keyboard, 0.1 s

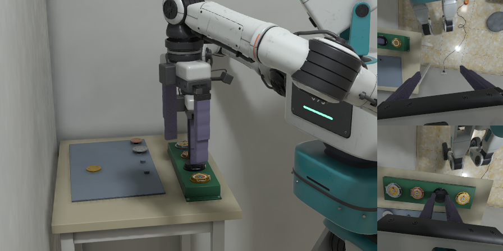R 9 554 1467, 0 100 0, 13 0 -99, 30. L -10 401 1130, 0 100 0, 42 0 -91, 128. Base. Camera 1414, 0 31 95, 100 1 0

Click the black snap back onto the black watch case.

R> f3
